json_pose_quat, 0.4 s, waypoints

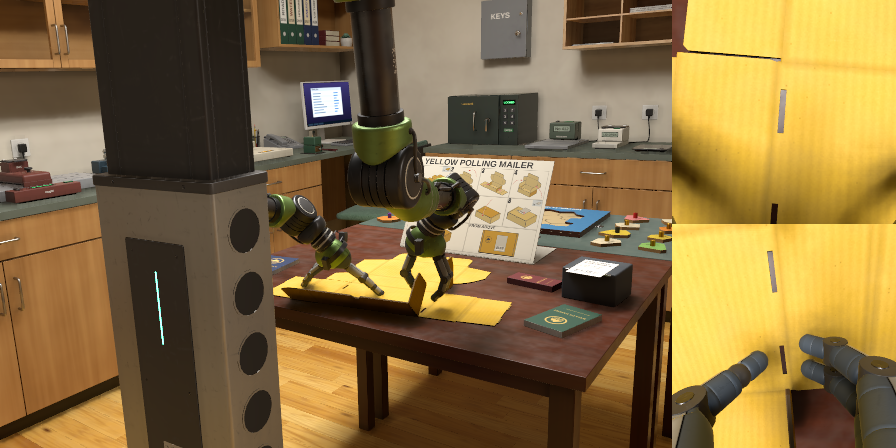R 461 -126 41, 6 0 -100, 7 -100 0, 26, tips 0 -22 145, 12 21 147, -12 21 146. L 487 115 0, 41 6 -91, 8 -100 -3, 126, tips 0 103 127, 12 -103 128, -12 -103 128. Base. Camera -773 -715 501, 81 54 -21, 55 -84 -4
{"right": {"position": [0.461, -0.126, 0.041], "rotation": [0.001, -0.999, -0.037, -0.029], "gripper": 0.026, "thumb": [0.000, -0.022, 0.145], "index": [0.012, 0.021, 0.147], "middle": [-0.012, 0.021, 0.146]}, "left": {"position": [0.487, 0.115, 0.000], "rotation": [0.021, -0.977, -0.037, -0.211], "gripper": 0.126, "thumb": [0.000, 0.103, 0.127], "index": [0.012, -0.103, 0.128], "middle": [-0.012, -0.103, 0.128]}, "base": [0.000, 0.000, 0.000]}

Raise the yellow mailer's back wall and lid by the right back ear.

{"right": {"position": [0.542, -0.120, 0.064], "rotation": [0.004, -0.996, -0.033, -0.083], "thumb": [0.000, -0.021, 0.145], "index": [0.012, 0.022, 0.146]}, "left": {"position": [0.482, 0.115, -0.014], "rotation": [0.025, -0.977, -0.026, -0.208], "thumb": [0.000, 0.091, 0.135], "index": [0.012, -0.102, 0.129], "middle": [-0.012, -0.083, 0.141]}}
